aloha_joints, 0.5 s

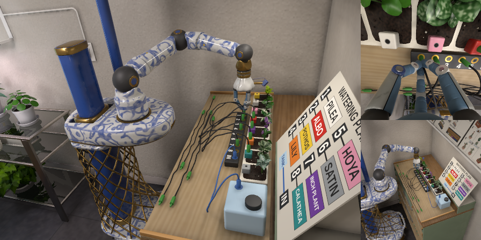R joints -67 74 -81 93 74 80 93, 532 186 83, 1 -2 -100, -44 -90 2, 0, tips 0 -5 147, 6 4 149, -7 4 148. Torso joints 581. Base. Camera 622 -910 661, -31 81 -50, 95 29 -11
[-1.169, 1.298, -1.415, 1.617, 1.284, 1.389, 1.626, 0.00, 0.000, -0.005, 0.147, 0.006, 0.004, 0.149, -0.007, 0.004, 0.148, 0.581, 0.000, 0.000, 0.000]

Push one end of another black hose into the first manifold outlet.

[-1.170, 1.290, -1.417, 1.623, 1.285, 1.387, 1.621, 0.01, 0.000, 0.003, 0.142, -0.008, -0.004, 0.139, 0.007, -0.004, 0.140, 0.582, 0.000, 0.000, 0.000]
